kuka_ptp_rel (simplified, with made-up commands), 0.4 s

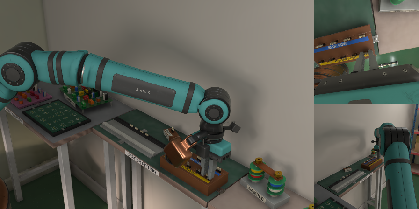R joints 5 43 59 -1 78 127, 1038 -94 61, -2 -2 -100, 74 -67 0, 14. Base. Camera 959 -1019 764, -7 88 -46, 100 8 1

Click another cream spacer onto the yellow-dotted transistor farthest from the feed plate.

PTP_REL {A1 0.01, A2 0.00, A3 -0.03, A4 0.02, A5 0.06, A6 -0.03}
GRIP(24.0)
